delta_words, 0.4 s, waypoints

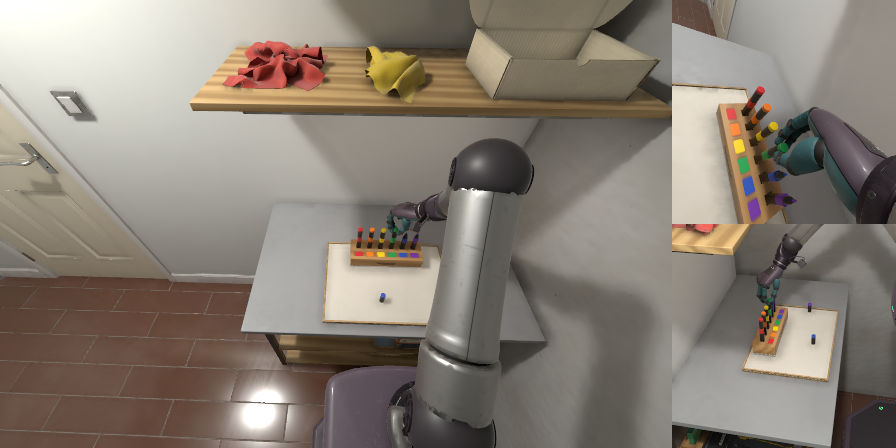R 207 704 581, -4 100 3, -68 -4 73, 8, tips 15 36 124, 24 59 125, 6 59 125, -10 43 56, -22 41 51. Base. Camera 868, 0 76 65, 100 0 0

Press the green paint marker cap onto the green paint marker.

R down 13 tipaway 0 close 8t501518494i498492497m500491496r500499500l501499501 B500500500
